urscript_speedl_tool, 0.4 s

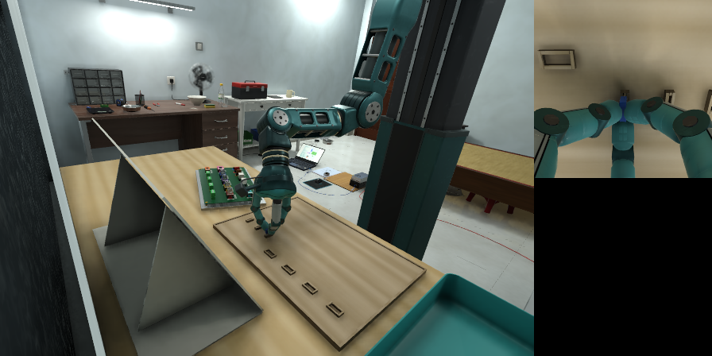R 34 365 558, 0 100 0, -14 0 99, 2, tips 0 -10 151, 8 5 152, -8 5 152. Base. Camera 400, 3 39 92, 100 -7 0

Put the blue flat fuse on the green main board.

speedl(in_tool([0.012, 0.081, -0.101, 0.00, -0.02, 0.07]), a=5)
rq_move(252)
set_thumb([0.000, 0.000, 0.000])
set_index([0.000, 0.000, 0.000])
set_middle([0.000, 0.000, 0.000])
set_base([0.000, 0.000, 0.000])
